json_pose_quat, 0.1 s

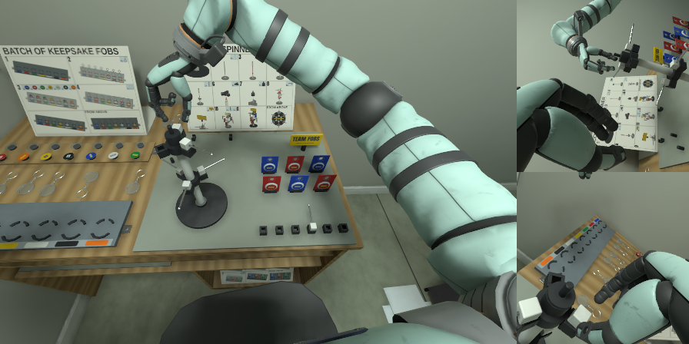R 457 86 304, -17 7 -98, 13 99 5, 14, tips 13 21 105, 13 58 106, 6 37 62. L 332 365 311, 56 -20 -80, -30 85 -43, 14, tips 12 -26 105, 20 -53 106, 6 -53 105. Base. Head -10 48. Camera 110 -12 551, 60 -12 -79, -18 -98 2
{"right": {"position": [0.457, 0.086, 0.304], "rotation": [0.086, -0.063, -0.994, -0.028], "gripper": 0.014, "thumb": [0.013, 0.021, 0.105], "index": [0.013, 0.058, 0.106], "middle": [0.006, 0.037, 0.062]}, "left": {"position": [0.332, 0.365, 0.311], "rotation": [0.264, -0.212, 0.925, -0.170], "gripper": 0.014, "thumb": [0.012, -0.026, 0.105], "index": [0.020, -0.053, 0.106], "middle": [0.006, -0.053, 0.105]}, "base": [0.000, 0.000, 0.000], "head": [-0.181, 0.837]}

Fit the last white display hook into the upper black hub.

{"right": {"position": [0.452, 0.072, 0.320], "rotation": [0.076, 0.011, -0.997, -0.020], "thumb": [0.013, 0.020, 0.105]}, "left": {"position": [0.332, 0.366, 0.311], "thumb": [0.012, -0.025, 0.105]}}
